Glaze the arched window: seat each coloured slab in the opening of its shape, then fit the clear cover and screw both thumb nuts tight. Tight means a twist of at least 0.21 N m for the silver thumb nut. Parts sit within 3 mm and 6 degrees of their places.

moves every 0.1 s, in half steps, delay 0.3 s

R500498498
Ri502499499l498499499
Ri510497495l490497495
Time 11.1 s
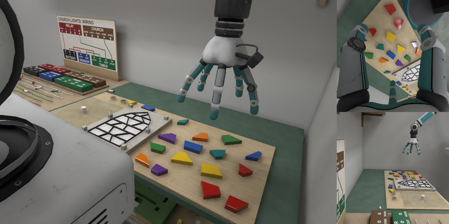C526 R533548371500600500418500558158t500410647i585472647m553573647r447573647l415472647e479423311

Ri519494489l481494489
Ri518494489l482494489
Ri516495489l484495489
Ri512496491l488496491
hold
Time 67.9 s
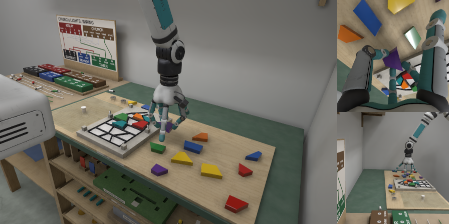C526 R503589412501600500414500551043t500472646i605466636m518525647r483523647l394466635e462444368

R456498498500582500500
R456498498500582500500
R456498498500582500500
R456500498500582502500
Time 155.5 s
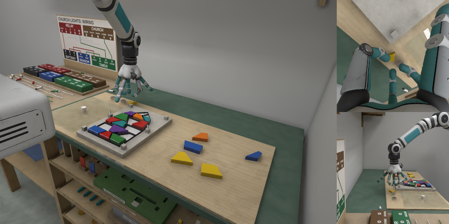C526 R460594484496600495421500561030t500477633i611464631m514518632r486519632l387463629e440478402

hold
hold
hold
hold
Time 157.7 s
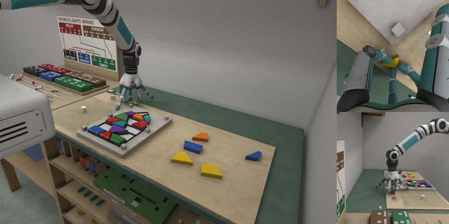C526 R460604486497600496423500564020t500482634i611464631m511514634r489514634l387463629e440487404

Rt500502498i497501503l505502504
Rl505502504
Rl503501502
hold
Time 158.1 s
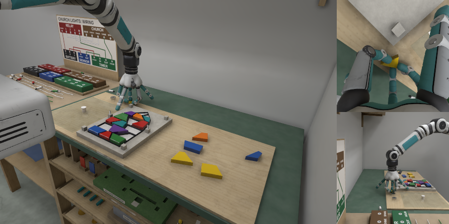C526 R460604486497600496423500564020t500483633i609465632m511515633r489515633l390464632e440487404

hold
R500490496
R502478494500502500500
R509452484502512500500
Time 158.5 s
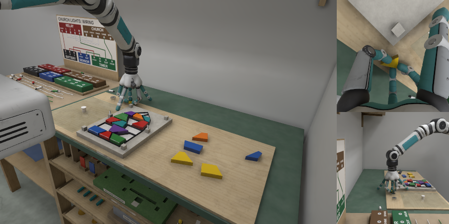C526 R460604486497600496423500564020t500483633i608465634m511515633r489515633l398467638e440487404

R516432467500526500500
R529432442500546500500
R542454420500566500500
R549476409500576500500
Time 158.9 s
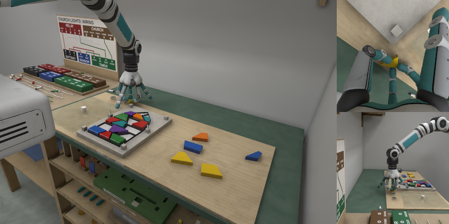C526 R461600485497600497425500567020t500483633i608465634m511515633r489515633l398467638e441482403

R549490407498578500500i499500501r502499498l496499497
R549498405498580500500
R549500407500578500500
R546506416500570500500i499500501
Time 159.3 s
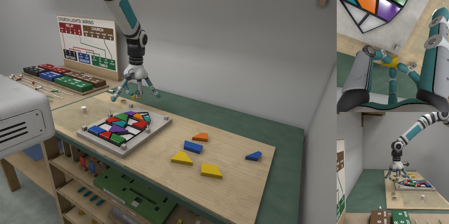C526 R469589470496600499462499592020t500483633i608465634m511515633r489515633l398467638e445464394

R538512428500560500500
R524520453498538500500
R511522477498518500500
R502514492
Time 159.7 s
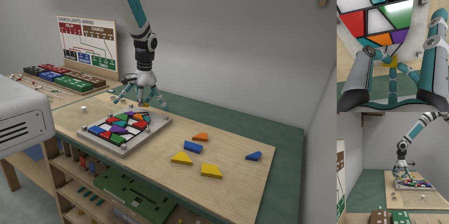C526 R479590451496600502518499598020t500483633i607465635m511514633r489515632l396466637e451454386

R500504496
hold
hold
hold
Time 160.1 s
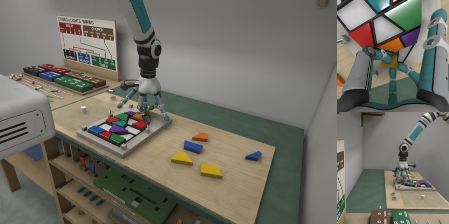C526 R483594445496600502536500593020t500483633i606465635m511514633r489515632l396466637e453455385

R500502498502510502500
R498506500502518506500
R500510498502516506500
R500510498m497499497r502499499
R500508498
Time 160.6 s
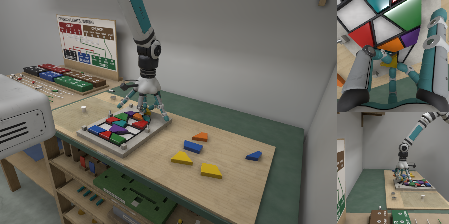C526 R482595445496600502538500592020t500483633i606465635m511514633r489515632l396466637e454455385

R500506498500502500500
R500506498
hold
hold
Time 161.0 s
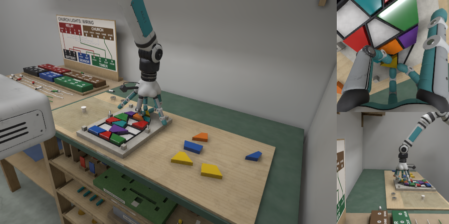C526 R482597445493600503545500589020t500483633i606465635m511515632r489515632l396466637e455456385

hold
Rt500501500m499499500r501499500l499500499
R502496496t500499500m500499500r500499500l499500500
Rm500501500r500501500
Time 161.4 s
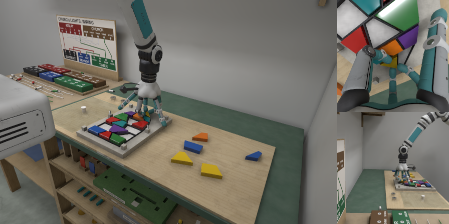C526 R482598445493600503546500589020t500483633i606465635m511515632r489515632l396466637e455457386

R500494498m501501500r499501500l499500499
R500492498t500496500i502499498m502503500r498503500l497499497
R500488498t500495500i504499496m503504501r497504500l494498495
R500486498i505499495r498503500l494497495
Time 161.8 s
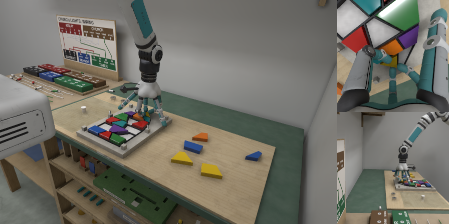C526 R482598445493600503546500589020t500482633i606465635m511514632r489515633l396467637e455457386

R500486498i505499496l495498495
R502488498l497499497
R502492496i502499498
hold
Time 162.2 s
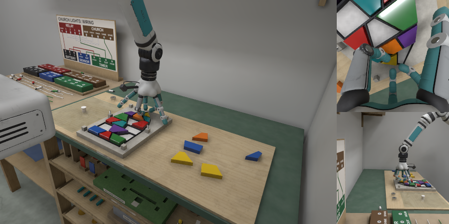C526 R482596445493600503546500589029t500478633i609465632m513518632r487518633l391465632e454456385

Rl498499498
R500498498i503499497
hold
R500496498l496499496
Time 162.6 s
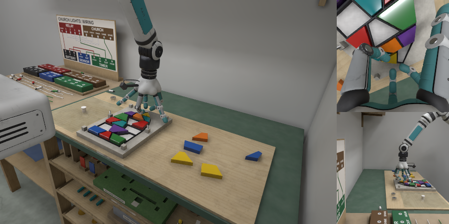C526 R482595445493600503545500589030t500477633i612464630m514519633r486519633l391465633e454455384

R500490498
R504482496
R517472487500510500500
R537464474500526500500
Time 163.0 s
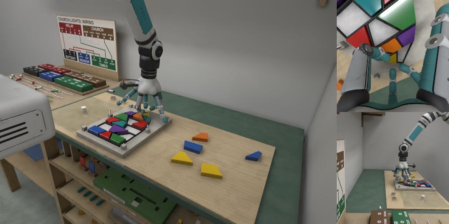C526 R482595445493600503546500589030t500477633i612464630m514519633r486519633l391464633e454455384

R564474457500546500500
R589490441500562498500
R603496437498572498500
R605498435498574498500
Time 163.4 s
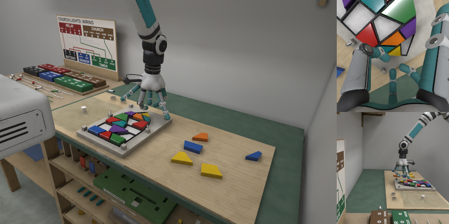C526 R488589442494600504557500582030t500477633i612464630m514519633r486519633l391465632e455451381

R605498433498574498500
R605498433498574498500
R605498433498574498500
R607498434496574498500
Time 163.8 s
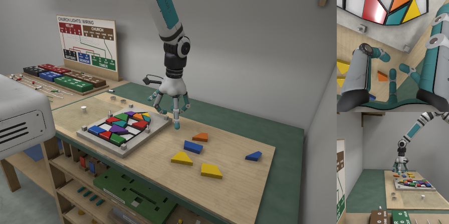C526 R510588429497600505591500542030t500477633i612464630m514519633r486519633l391465632e464451374

R605500435496574500500
R605498435498574500500
R605498433498574500500
R605498433498574500500
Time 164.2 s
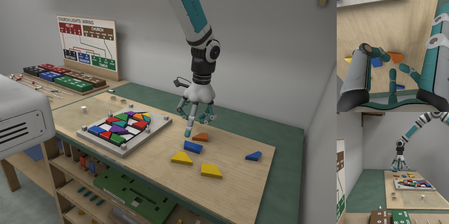C526 R533588415500600504599501487030t500477633i612464630m514519633r486519633l391465632e474454367

R605500435498574500500
R603504437496574500500
R595520441496568500500
R581536448498558500500
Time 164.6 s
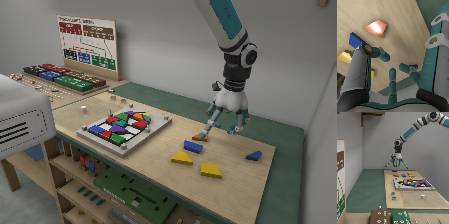C526 R553588402500600502581501442030t500477633i612464630m514519633r486519633l391465632e485461360

R552546465500538498500
R523544483500520498500
R504526496
R498508500
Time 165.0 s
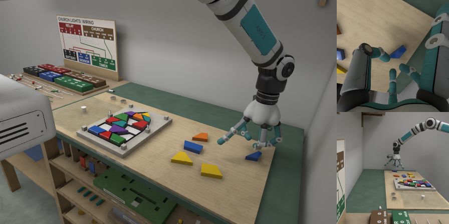C526 R576594389499600500540500408030t500477633i612464630m514519633r486519633l391465632e495476354

hold
hold
hold
hold
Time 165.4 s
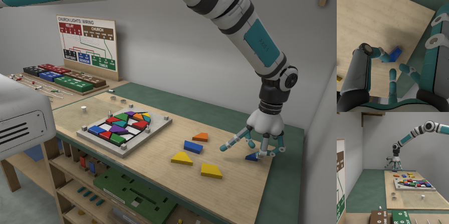C526 R577599388500600500535500406030t500477633i612464630m514519633r486519633l391465632e498482354

hold
R496498500
hold
R496498500
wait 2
R498496500
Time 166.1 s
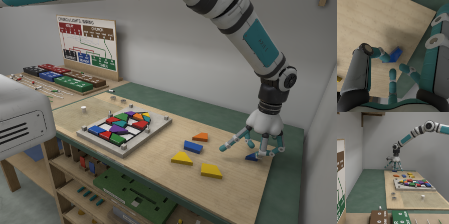C526 R577599388500600500535500406030t500477633i612464630m514519633r486519633l391465632e497482354

R498500500500498500500
R498506500500496500500
R498514500500494500500
R498518500
R498516500500498500500
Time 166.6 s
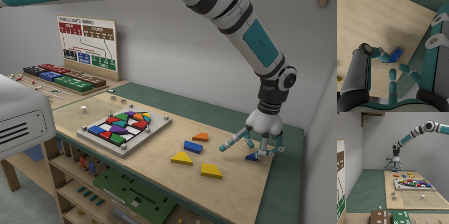C526 R577600388500600500536500407030t500477633i612464630m514519633r486519633l391465632e497482354

R498510500
R498504500
hold
R498498498
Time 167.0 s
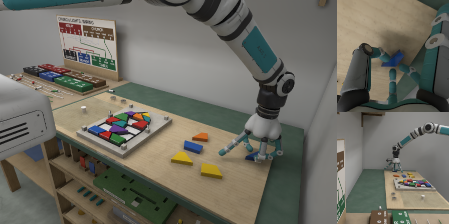C526 R577603388500600500538500408030t500477633i612464630m514519633r486519633l391465632e498485354

R498498498
hold
Rt500503500i501500499m498497500r502497500
Rt500507500m496494500r504494500
Rt500510500m494492500r506492500
Rt500501499m499499499r501499499l497499497
Rt500502498i499500501m498498498r501498498l499500499
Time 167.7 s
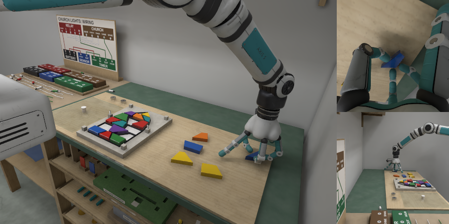C526 R577604388500600500538500408030t500477633i612464630m514519633r487519633l391465632e498486354

Rt500502497i498501502l501500501
Rt500504498i497501503m498497498r502497499l502500501
Ri497501503l501500501
Rl501500501
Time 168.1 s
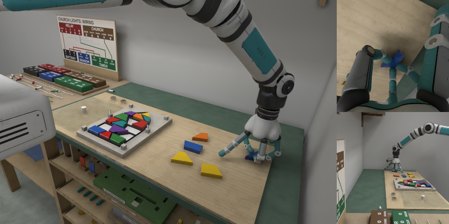C526 R577604388500600500538500408020t500482633i611464631m511515633r490514633l391465633e498486354

Rr502498499l503501502
Rl501500501
hold
Rl501501501
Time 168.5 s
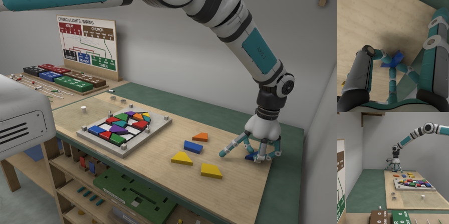C526 R577604388500600500538500408020t500482633i607465635m511515633r490514633l393465634e498486354

R498494500l500501500
R498486500
R488464505m498496498l500500499
R469434516500502500500l502500501
R442426535500506500500l503501502
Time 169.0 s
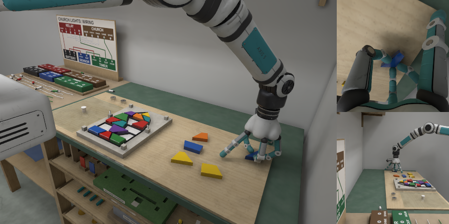C526 R577603388500600500538500408020t500482633i605466636m511515633r490514633l395466636e498486354

R413446553500508500500
R393472564500510500500
R387488568500512500500
R387496568500512500500
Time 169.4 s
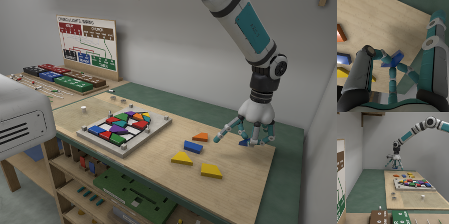C526 R568591394500600500536500407020t500482633i605466636m511515634r490514633l397467637e494473356

R389498566500510502500
R389498566500510502500r501497498l502500501
R389498566500510502500
R389498566500510500500
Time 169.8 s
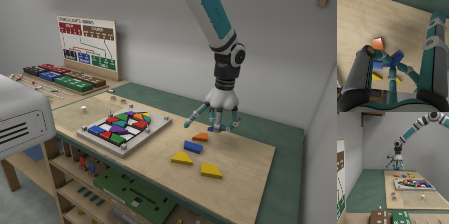C526 R547589406501600500529500404020t500482633i605466636m511515634r490514633l397467637e482460363

R389498566500510500500
R389498564502510502500
R389498564502510502500
R389498566500510500500
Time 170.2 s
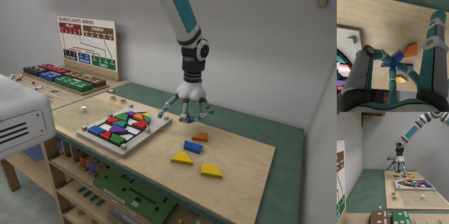C526 R524589421501600500521499402020t500482633i605466636m511515633r490514633l399467639e471454371

R389498566500510500500
R393502564502510502500
R399506559502510502500
R420514546500508502500
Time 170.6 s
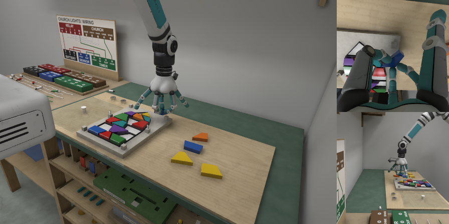C526 R499589435501600500514499401020t500482633i605466636m511515633r489514633l399467639e459452379

R453522526
R482520509502502502500
R496510500
hold
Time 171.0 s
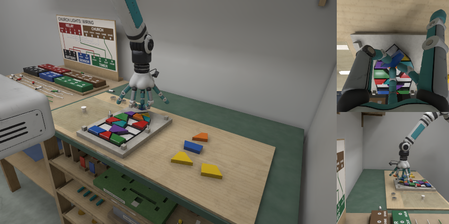C526 R478591448501600499507499400020t500482633i605466636m511515633r489514633l399467639e449453386

R500498496500500500500i500500499m499496498
R500498498
hold
hold
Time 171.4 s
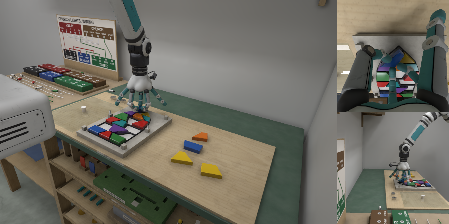C526 R476594450500600500506500400020t500482633i605466636m511515633r489514633l399467639e448455387

hold
hold
R502498496
R504498494
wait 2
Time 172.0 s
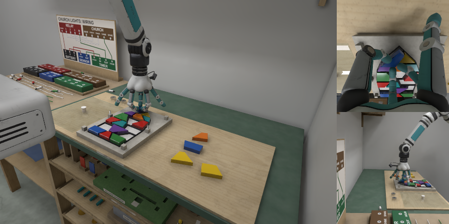C526 R476594450500600500506500400020t500482633i601467639m511515634r490514633l399467639e448455388

hold
R500502498
R500506496
R500508496498500498500
R500510496
